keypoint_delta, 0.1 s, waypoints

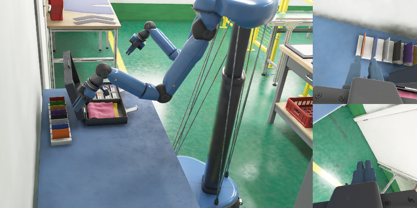R -108 918 2239, -57 82 7, -81 -57 10, 4. L -307 910 1498, -55 82 -16, -27 0 96, 19. Base. Camera 1102, 4 50 87, 100 -8 0

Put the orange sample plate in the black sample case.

R501511500503502499496497500 L501509500499501500499501500 B500500500
